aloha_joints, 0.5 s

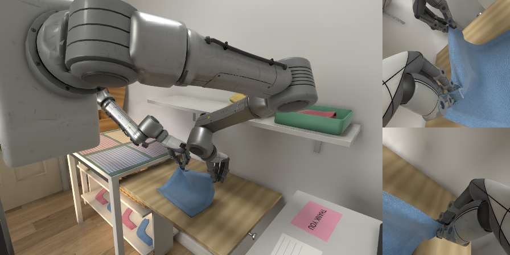R joints 74 40 -100 106 -156 68 -72, 579 -98 853, 11 -1 -99, 99 0 11, 0, tips 17 42 135, 26 55 136, 10 55 137, -11 51 132. L joints 53 52 -97 104 -6 -23 56, 580 106 841, 33 0 -95, -39 91 -14, 0, tips 19 -50 131, 29 -61 136, 6 -61 136, -11 -54 131. Torso joints 817. Base. Camera -69 -563 1299, 70 66 -29, 69 -72 2
[0.932, 0.913, -1.695, 1.822, -0.097, -0.400, 0.977, 0.00, 0.019, -0.050, 0.131, 0.029, -0.061, 0.136, 0.006, -0.061, 0.136, -0.011, -0.054, 0.131, 1.288, 0.691, -1.741, 1.846, -2.718, 1.186, -1.264, 0.00, 0.017, 0.042, 0.135, 0.026, 0.055, 0.136, 0.010, 0.055, 0.137, -0.011, 0.051, 0.132, 0.817, 0.000, 0.000, 0.000]

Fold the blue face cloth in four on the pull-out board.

[0.920, 0.879, -1.697, 1.724, -0.097, -0.319, 0.956, 0.00, 0.022, -0.077, 0.115, 0.021, -0.038, 0.125, 0.006, -0.048, 0.129, -0.011, -0.054, 0.131, 1.240, 0.653, -1.744, 1.781, -2.756, 1.176, -1.240, 0.00, 0.023, 0.085, 0.112, 0.018, 0.029, 0.123, 0.005, 0.041, 0.128, -0.011, 0.051, 0.132, 0.818, 0.000, 0.000, 0.000]
